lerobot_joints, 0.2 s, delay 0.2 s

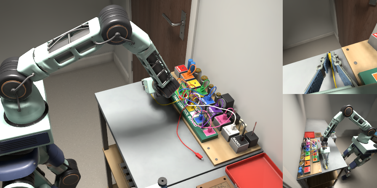R joints 9 58 6 96 63 57 32, 533 194 28, -2 82 -57, 100 3 0, 11. Torso joints 399. Base. Camera 159 -909 1009, 22 71 -67, 95 -30 0
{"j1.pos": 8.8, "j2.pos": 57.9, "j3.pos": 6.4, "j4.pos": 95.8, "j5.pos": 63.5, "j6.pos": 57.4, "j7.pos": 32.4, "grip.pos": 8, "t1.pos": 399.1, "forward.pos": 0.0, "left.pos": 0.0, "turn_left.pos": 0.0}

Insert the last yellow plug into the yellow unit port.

{"j1.pos": 4.7, "j2.pos": 47.5, "j3.pos": 4.1, "j4.pos": 97.5, "j5.pos": 56.0, "j6.pos": 56.7, "j7.pos": 33.4, "grip.pos": 0, "t1.pos": 399.1, "forward.pos": 0.0, "left.pos": 0.0, "turn_left.pos": 0.0}
